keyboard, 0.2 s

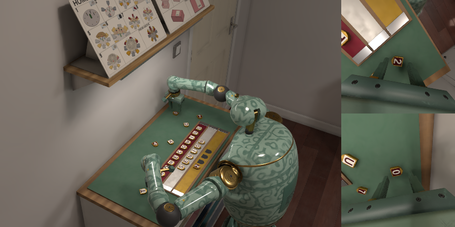R 70 1358 1834, 8 99 13, -86 0 52, 51. L -17 1360 1155, 15 99 1, 14 -1 -99, 51. Base. Camera 1407, 2 61 80, 100 -3 0

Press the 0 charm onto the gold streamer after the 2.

R> d2 f14 e1
